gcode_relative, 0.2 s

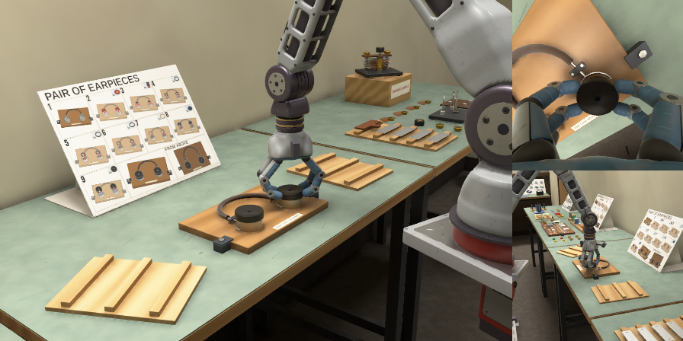R 379 -451 860, 0 0 -100, -93 36 0, 44, tips 19 -30 132, 18 30 131, -18 30 131, -18 -30 131. Camera 1047 501 1336, -49 -80 -34, -85 53 -2

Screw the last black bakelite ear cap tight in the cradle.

G91 G1 X0.2 Y0.0 Z0.0 A0.0 B0.0 C-0.5 S29.5
M100 (thumb) 0.1 -1.8 0.1
M100 (index) 0.0 2.5 0.9
M100 (middle) 0.0 2.7 1.0
M100 (ring) 0.0 -3.7 0.6
